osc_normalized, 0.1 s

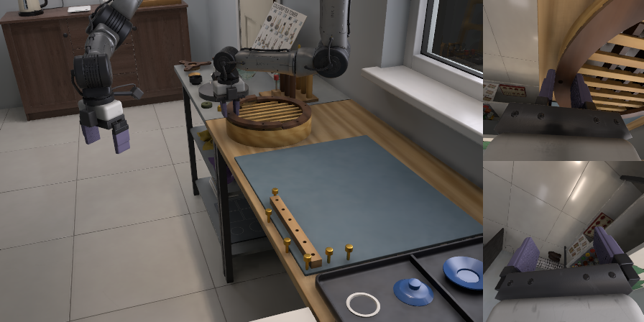R 558 -85 198, 0 0 -100, 0 100 0, 94. L 35 -103 87, 0 0 -100, -77 64 0, 29. Base. Camera 1213 772 669, -72 -51 -46, -56 83 -4

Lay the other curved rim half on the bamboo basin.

[0.000, 0.000, 0.000, 0.000, 0.000, 0.000, -1.00, 0.000, 0.003, -0.018, 0.000, 0.000, 0.000, 1.00, 0.000, 0.000, 0.000]
